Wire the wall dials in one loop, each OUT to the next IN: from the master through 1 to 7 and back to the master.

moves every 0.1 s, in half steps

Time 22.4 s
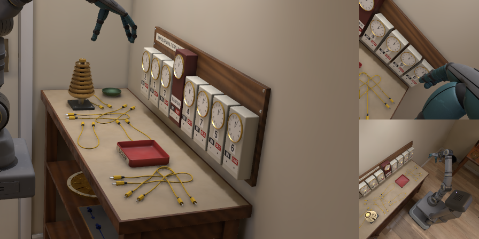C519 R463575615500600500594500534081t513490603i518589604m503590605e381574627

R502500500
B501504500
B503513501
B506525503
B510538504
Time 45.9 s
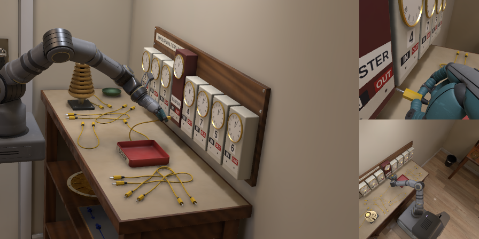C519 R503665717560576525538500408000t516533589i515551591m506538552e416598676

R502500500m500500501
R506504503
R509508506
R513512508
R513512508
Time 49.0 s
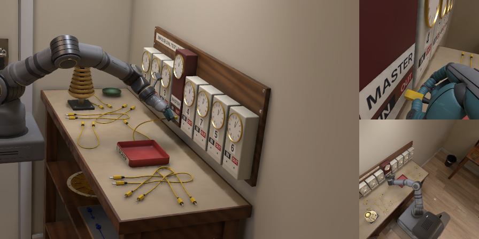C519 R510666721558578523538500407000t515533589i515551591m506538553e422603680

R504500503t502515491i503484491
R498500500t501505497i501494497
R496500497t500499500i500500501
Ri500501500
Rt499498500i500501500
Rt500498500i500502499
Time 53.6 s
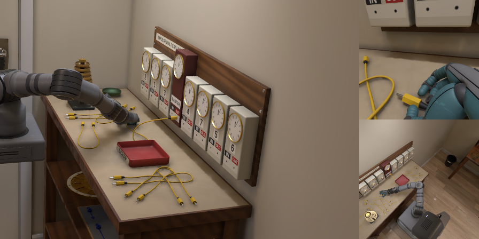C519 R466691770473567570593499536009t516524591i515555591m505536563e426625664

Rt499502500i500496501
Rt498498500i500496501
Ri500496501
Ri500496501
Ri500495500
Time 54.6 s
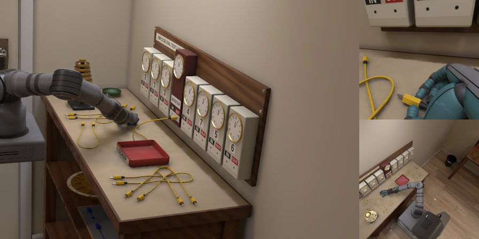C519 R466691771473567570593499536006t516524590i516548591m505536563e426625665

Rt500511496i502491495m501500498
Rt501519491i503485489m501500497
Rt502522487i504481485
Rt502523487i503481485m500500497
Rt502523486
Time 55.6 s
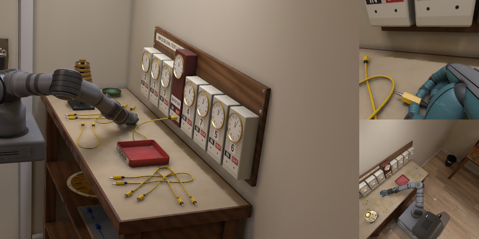C519 R466691771473567569593500536002t516528590i516546591m505538557e426625665

R500480502t502523485i505479484m500500498
R500450502498512500500
R498416500498528500500t503521487i505481485m500500498e475446491
R504388503496550499500t503517491i504484489m500500498e470430497
R513368508494568499500t503512494i503488493m500500498e468412519
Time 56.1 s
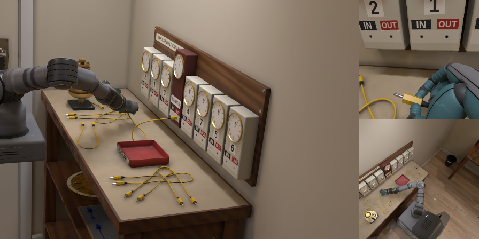C519 R466677771487568572598500518001t513528590i516545591m505538554e422616664

R524356514492578499500t503513494m500500498e468398551
R531354522492584501500t503515492i503486491e469396580
R536352525492586501500t504518489i504484488e472408599
R535352529494586501500t504520487i504482486e478428612
R516394521493586503500t504522486i505480484
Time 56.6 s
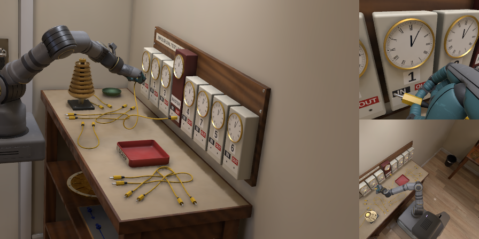C519 R475646775530572563590500457001t514528590i516545591m505538553e416596680

R490456512493586505500t504523485i505480483
R466530498493588505500
R453586489495588505500
R475610493495576503500i505480484e541560611
R515606509495560503500
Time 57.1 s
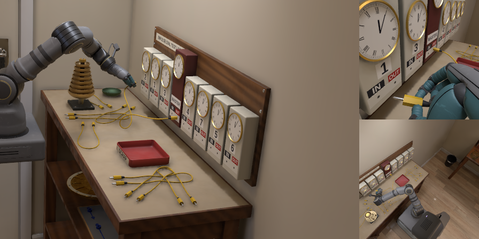C519 R470654774555576536554501416000t511529590i516545591m505538553e419597704

R545582518496538501500t507522486
R555554522t507519489i504483488
R542528516t507519488
R525512509t507522486i505481485
Rt506520488i504483487
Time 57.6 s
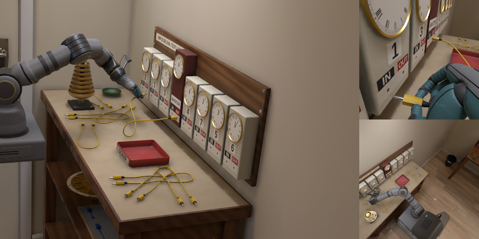C519 R479666778560577524539499408000t512528590i516545591m505538553e424608716

Rt506516491i503486491m500501499
Rt505512494i502490494
Rt505511494
hold
R500498498t504512494m500499501
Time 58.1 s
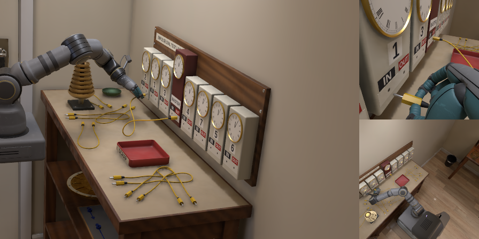C519 R479666778560576525539499408002t514527590i516545592m505539552e424608716

R500496498
hold
hold
hold
R507502497
R511506496
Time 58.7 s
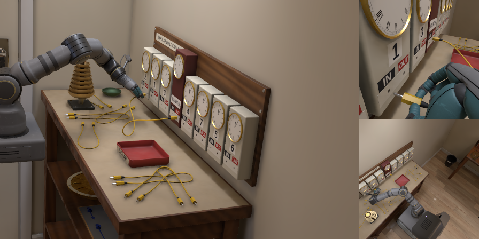C519 R479665778560576525539499408002t515527590i516545592m505538553e424608716

R515510495
R515510495
R513508496
R511504498
R510500502
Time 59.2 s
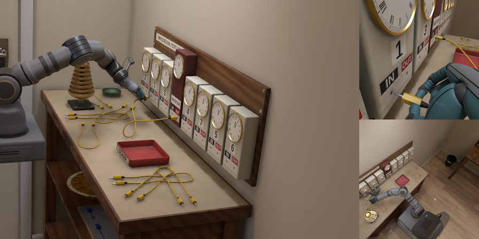C519 R482667777560577525539499408002t515527590i516545592m505538553e424610716

R509498504
R507492507502504502500
R503488509501508504500
R501488506499508504500
Rt503515492i502488492
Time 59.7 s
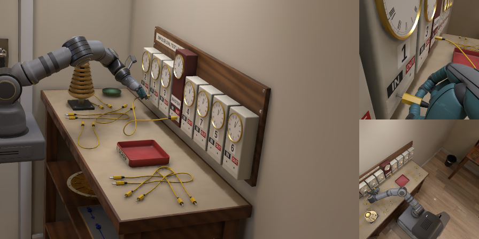C519 R483666778559577523536500407002t514527590i516545592m505538553e424611718

Rt504517491i503485491
Rt504519489i504484488
Rt504521487i504482486
Rt504523485i505480484
Rt504524484i505479483
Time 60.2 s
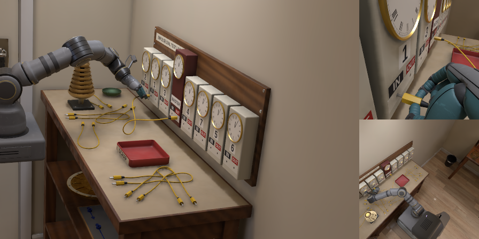C519 R483666779559578522535500406002t515527590i516545592m505538553e424611719

R502498500
R504498501500502500500
R508498503
R511498504
R511500506
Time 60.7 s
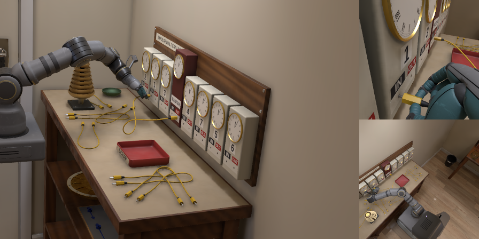C519 R484666779559578521534500406001t514528590i516546592m505538553e424612720

R511498506
R511500506
R513500506
R515500507
R515500507
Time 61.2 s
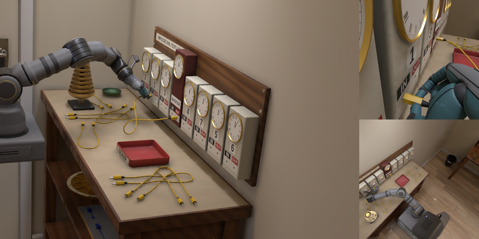C519 R485666780559578521534500406001t513529590i516546592m505538553e424613721

hold
R511500506
hold
hold
R504498501t506520487i505480484
R498498498t503510495i502490494
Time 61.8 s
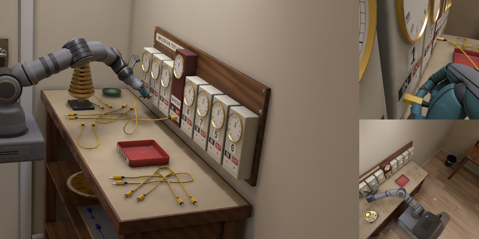C519 R485666780559578521534500406001t513529590i516546592m505538553e424613721

R496498497t500499500i500499500
Ri500501500
Rt499499500i499501500
Rt500498499i500502499
Rt500496499i500503499
Rt500492500i499510499m500499504
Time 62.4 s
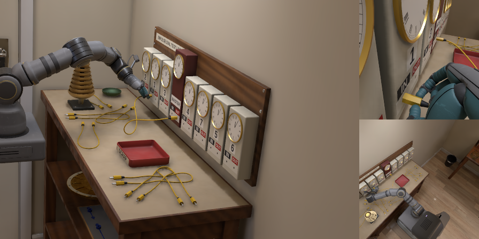C519 R485665780559578521534500406006t513525590i515549592m505538553e424612721

Rt500495500i499509499m500500505
Rt501499501i499505500m500500506
R498496498i500502500m500500505
R491482494m500500504
R481464491500498502500m500499503
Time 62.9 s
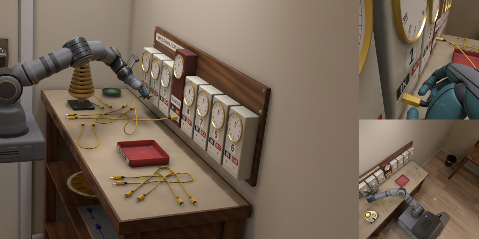C519 R484665780559578521534500406013t514521591i514557592m505537560e424612720

R466448484495488515500
R451440479488476530500
R438446473480464543500m500500501e490454445
R428458471473458548500e491462448
R422476472469456549500
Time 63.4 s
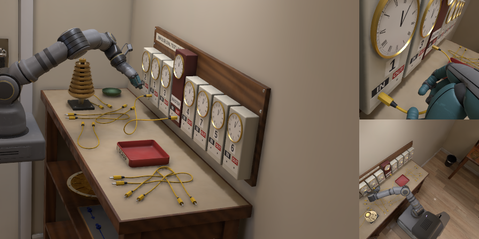C519 R473655775537590522551500414013t514522591i515558592m505536562e421602711

R421488474467458545500
R445496480476470532500
R472498489
hold
hold
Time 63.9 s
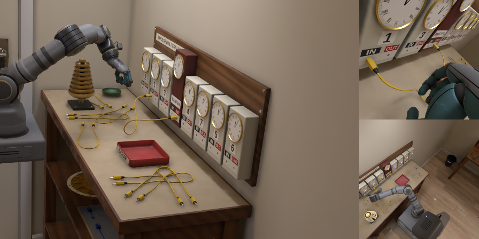C519 R462653771514598512567500426013t514522591i515558592m505536562e420599707

hold
B500501500
B500510500
B500525500
B500540500
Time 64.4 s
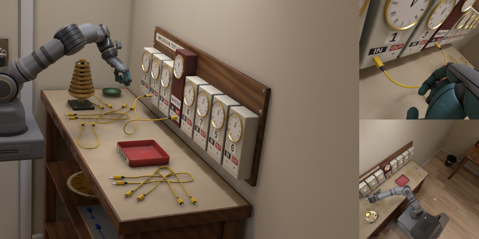C519 R459653777514598513567500426013t514522591i515558592m505536562e419599711

B501549500
B501550499
B501542499
B500528500
hold
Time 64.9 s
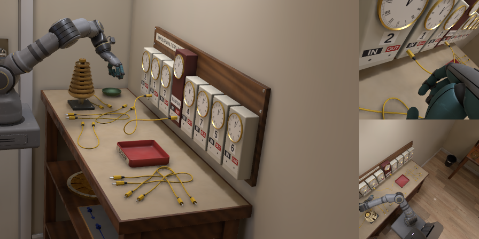C519 R451654797514598512567500426013t514522591i515558592m505536562e410599732

hold
hold
hold
hold
hold
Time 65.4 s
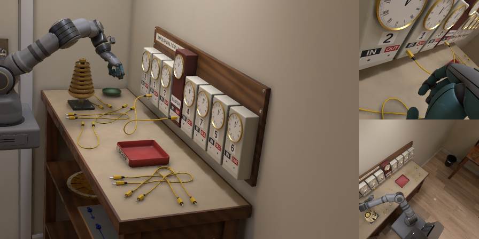C519 R452653796514598512567500426013t514522591i515558592m505536562e410599732

hold
R457522482488486512500
R426546472475474524500
R460564487464462532500
R533572518459460535500
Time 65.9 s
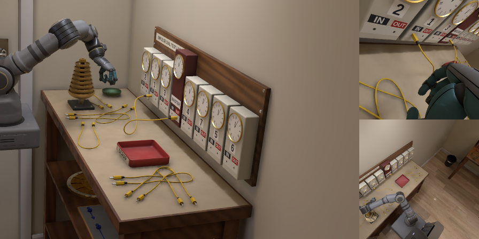C519 R443659793503600502575499434013t514522591i515558592m505536562e411599731

R597572546457458533500
R620570554458460529500
R594576539466470518500
R555586520480482511500
R521568506491492503500
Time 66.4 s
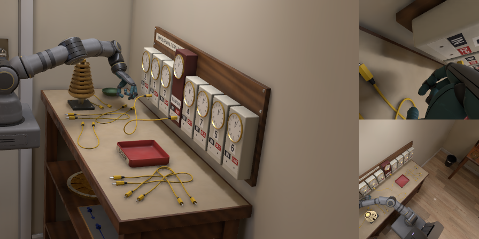C519 R462678801486595472590501455013t514522591i515558592m505536562e414618751

R508538499
hold
hold
hold
R502520498t500502500i500498500
R502542498t500501499i500498499
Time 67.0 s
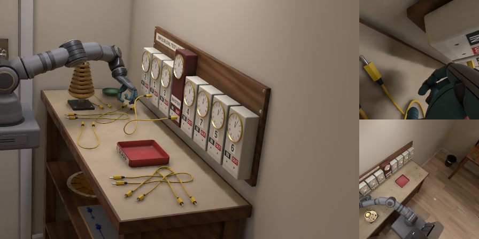C519 R462681801486595472590500456012t514522591i515557592m505536562e415621752

R502554498t501506498i501494498m500500498
R500550500t500502500i500498500m500501500
R500540500t500505498i500495498m500500499
R500530498t500499501i500500501m500500501
R500518498t500500499i500498500
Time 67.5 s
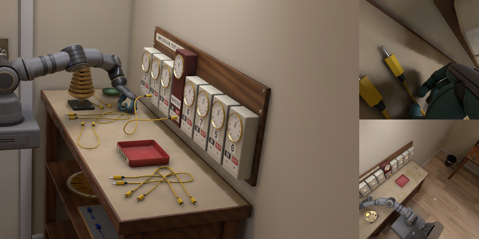C519 R462691801486595472590500456006t515527589i515553590m505537562e415626753

Rt500505498i501493498m500500498
Rt501507498i501493498
Rt501508498i501492498m500500497
Rt502510496i502490496m500500497
Rt501509496i501491497
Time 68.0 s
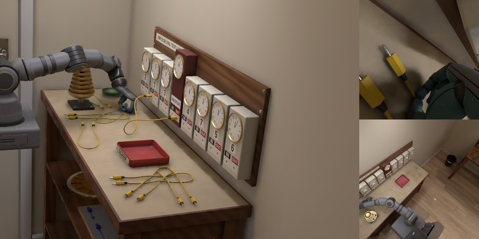C519 R463692801487595472590499456000t515533587i516546588m505536559e415626753

Rt501509496i502491497m500500497
Rt501510495i501490496
Rt500511495i499490495m500500497
Ri502489495
Rt501512494i502489494m500500498
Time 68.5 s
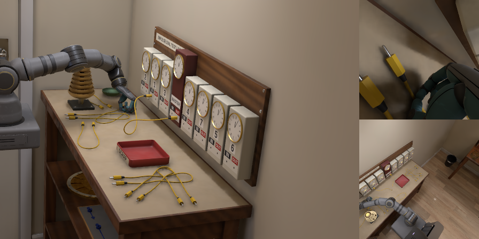C519 R463692801487595472590499456000t515533589i516545589m505537555e415626753

Ri502488494m500501498
R499498496
R502490490500494502500t501513493i502488493
R505486474500472502500e517470448
R509486459500448500500i502489493
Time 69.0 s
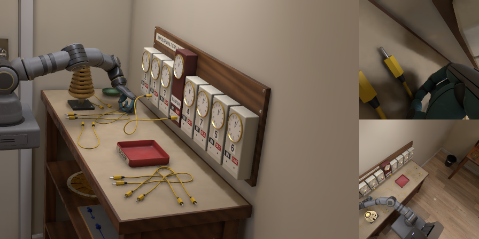C519 R463690799489595471593500464000t515533590i516544591m505538553e416624750

R511490449500428500500t501508496i501492496
R510496447500426500500t501507496i501493496
R506504454500442500500t501509495i501491495
R504510466500464502500t500511494i500490494
R502510480t500507496i500494496
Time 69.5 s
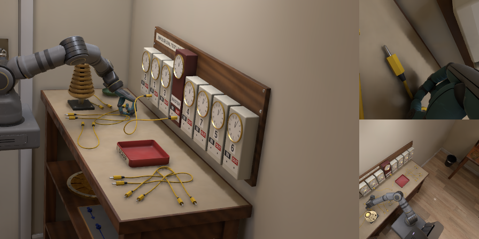C519 R465690790502595469600500505000t515533591i516544591m505538553e419614731

Ri501493496
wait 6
R500502498
hold
hold
hold
Rt500502498i500499498m500500503
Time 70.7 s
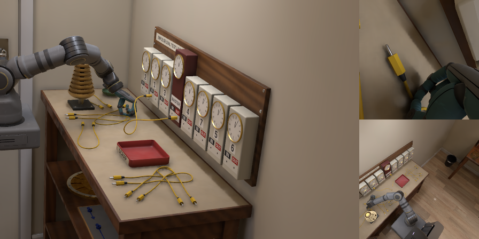C519 R465691789502595469600500507000t515533591i516544592m505538553e419613730

Rt499494500i498508500m500498506
Rt499489500i498513500m500499506
Rt499487501i498513501m500500505
Rt499490501i498510501m500501503
Rt500495500i499507500m500500504
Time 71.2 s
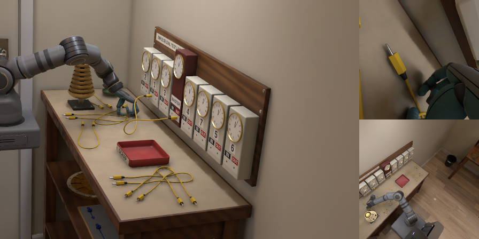C519 R465691789502595469600500507012t514522591i514556591m505537560e419613730

Rt500499500i499505500
Rt500501500
Rt500501500i499503501
Rt500504498i500496499m500500499
Rt501507498i501493498m500500497
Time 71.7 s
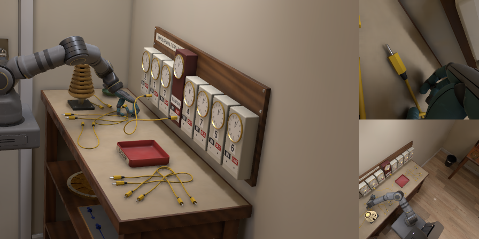C519 R465691789502595469600500507014t514522590i514561591m505536563e419613730

Rt501507498i502491498
Rt501507498i501493498m500500497
R502496498t499495502i499502502m500500502
R502482498t499493502
R500462498i499505502m500500502
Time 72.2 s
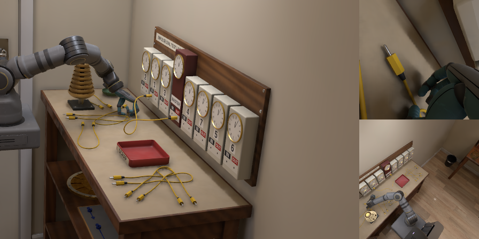C519 R465690789502595469600500507010t514523590i514556591m505536562e419613730

R500442500t500497501m500500501e490476486
R500430500e489472484
R500444500
hold
hold
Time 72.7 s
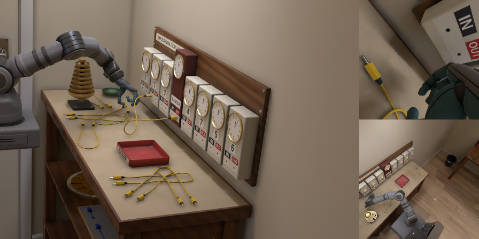C519 R465679789502595469600500507013t514522591i514557591m505536562e417608728

hold
hold
R472498487526500501500
R440498473551500501500
R414496460571502503500e462456361
R407496461576502506500e455470358
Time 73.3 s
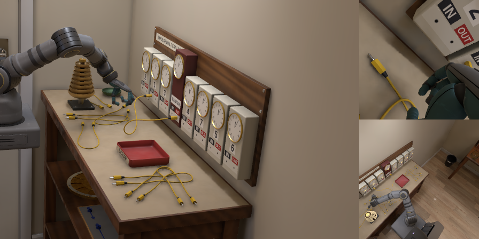C519 R458679786502600491600499506013t514522591i514557591m505536562e414603715

R422488484578502506500e458490371
R447476511578502506500e471514393
R489470539578502506500e494542420
R528470558578502506500e517572440
R553484567579502504500e536606456
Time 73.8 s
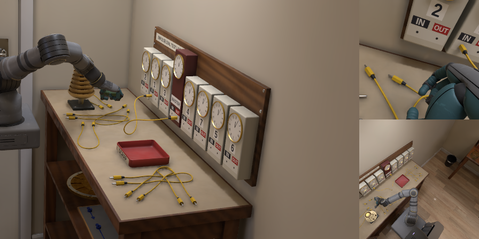C519 R448675789499591542600499504013t514522591i514557591m505536562e410607693

R558504563575502503500e543636465
R541536544553502501500e536630478
R522560522528500501500e524604490
R507554507e513564498
hold
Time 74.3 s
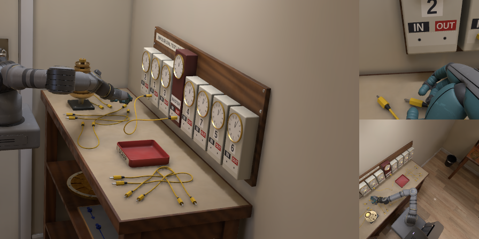C519 R457680801497567574600500504013t514522591i514557591m505536562e416630689

hold
hold
hold
R524514513500504500500
R546530525500506500500
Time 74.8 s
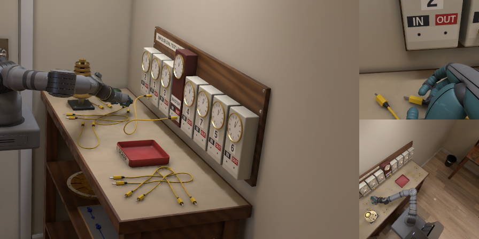C519 R458682801498567575600500503013t514522591i514557591m505536562e417632689

R552546528500506500500
R539550519500506500500
R521544508
R508534501e505532507
R502522500e504520503
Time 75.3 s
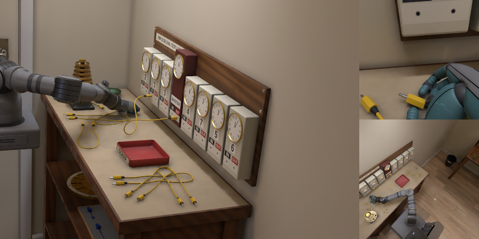C519 R465691805501567575600499499013t514522591i514557591m505536560e420638695

Rm500501502e500514500
hold
hold
R500510502500500502500t499500500
Rm499500503
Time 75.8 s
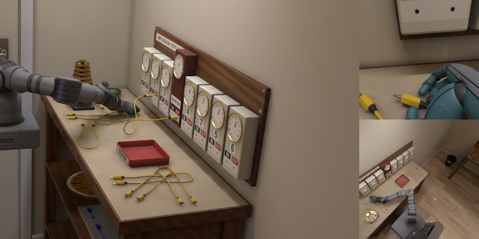C519 R465691804501567574600499499013t515522590i515557591m505537562e420639695

Rt498500500
Ri499500501
Rt498501500
Rt499505500i500496501m501500500
hold
hold
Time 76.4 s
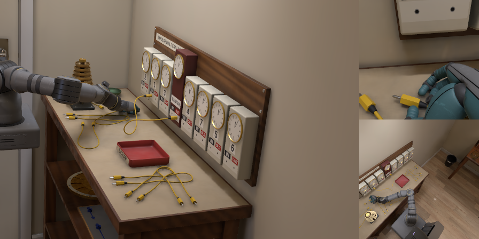C519 R465691804501567574600499499010t515524590i515556591m505536563e420639696

Rt499499500i500496500
Rt499497500i500496500
Ri500496500
Ri500496501
Ri500496501
Ri500496501
Ri500496500
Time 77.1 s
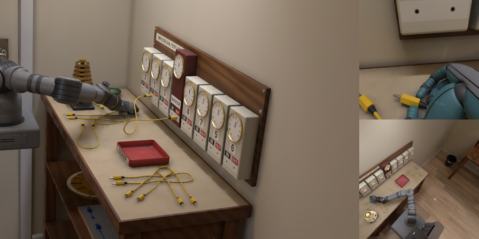C519 R466691804501567574600499499008t515523590i515550591m506536562e420639696

Ri500495500
hold
Ri500498501
Rt499506498i501495497m500500499
Rt501516494i503487492m500500498
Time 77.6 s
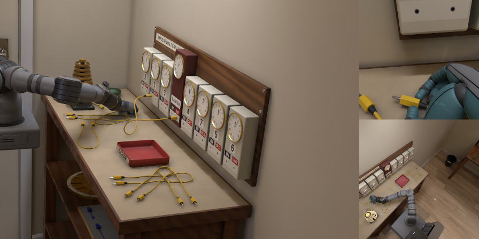C519 R466691804501567574600499499006t515523590i516546591m506536562e420639696

Rt502523488i505481485m500500497
Rt502523487i505481485
Ri505480485m500500497
Rt502523486
Ri505479484m500500497
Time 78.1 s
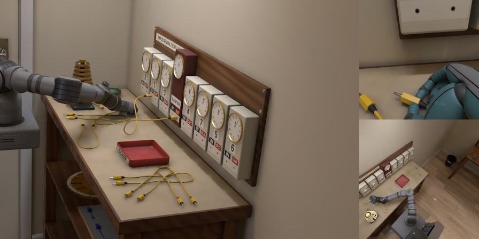C519 R465691804501567574600499500002t516527590i516545591m505537559e420639696

Rt502523485
hold
Rt502524484m500500497
hold
R499496504
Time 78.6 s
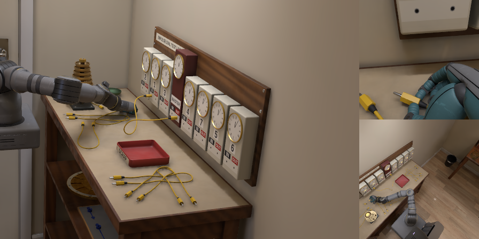C519 R465691804501567574600500499002t516527591i516545591m505537555e420639696

R499482504m500500498
R499454504497510504500e501466506
R500426500493524507500t502521486i504481485m500501498e501446514
R499408482486544512500t502517490i504484489m500501498
R501402460483562517500t501513493i502487492
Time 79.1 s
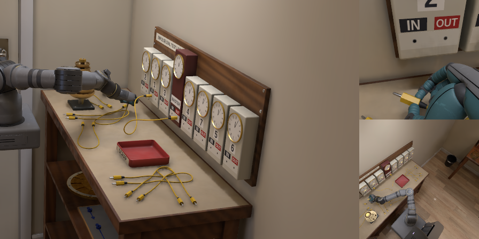C519 R466679803509571570598504483002t515527591i516545591m505538552e421631698

R503414427482574519500i503486492
R506432399485580518500t502516491i503484490e483438503
R509448382488580512500t503519488i504483487e481454491
R511456374491582504500t503522486i504481485e482462487
R513458372493582495500t504524484i505480483e483464493
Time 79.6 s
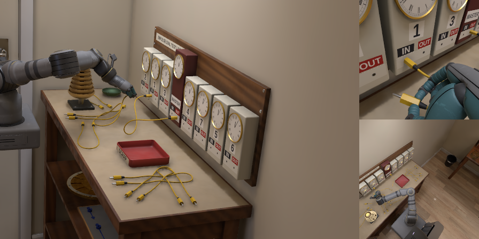C519 R468666781538578550572509431002t515526591i516544592m505538552e417617698

R519462375490580488500i505479482m500500501e486466499
R539478406490568486500e499482518
R565500447492552490500e515500541
R574516485493532493500e524516549
R566522506
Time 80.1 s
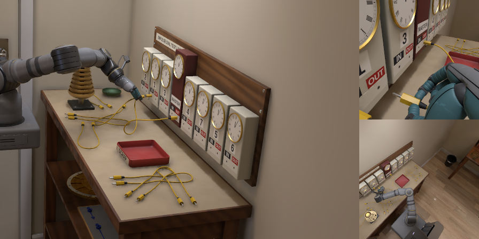C519 R478663766558577526540501408002t515527591i516544592m505538553e418615702

R543516510
hold
Rt503522486i504481485m500500499
Rt503518490i504484489
Rt502513493i502488492
